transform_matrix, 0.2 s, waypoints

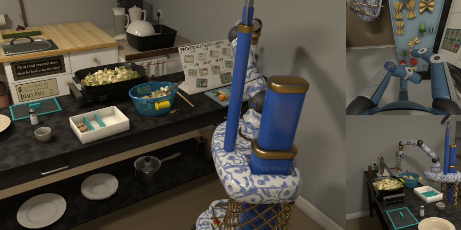R 562 -79 1024, -1 0 -100, 99 -10 -1, 41, tips 0 29 102, 25 14 147, -25 15 147. Base. Camera -1168 466 1690, 87 -5 -50, -4 -100 2
matrix: 0.101 0.995 -0.012 0.562 0.995 -0.101 0.005 -0.079 0.003 -0.013 -1.000 1.024; gripper: 0.041; thumb: 0.000 0.029 0.102; index: 0.025 0.014 0.147; middle: -0.025 0.015 0.147
base: 0.000 0.000 0.000

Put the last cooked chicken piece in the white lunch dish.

matrix: 0.101 0.995 -0.011 0.562 0.995 -0.101 0.002 -0.078 0.001 -0.011 -1.000 1.023; index: 0.024 0.015 0.146
base: 0.006 -0.024 -0.039
